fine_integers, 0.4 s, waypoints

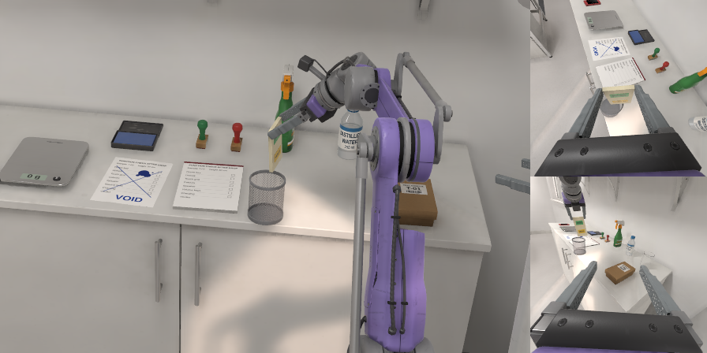R 487 -82 233, 67 72 -18, 73 -68 6, 80. L 605 400 234, 32 65 -68, 94 -28 18, 59. Camera -1095 336 1088, 86 5 -50, 8 -100 5
48691,-8247,23273,-19123,-8960,-16284,8000,60549,40046,23351,-20339,-16398,-10275,5897

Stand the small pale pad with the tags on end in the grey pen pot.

48696,-8247,23270,-19126,-8960,-16284,8000,60067,40853,22699,-21394,-13712,-9377,4900
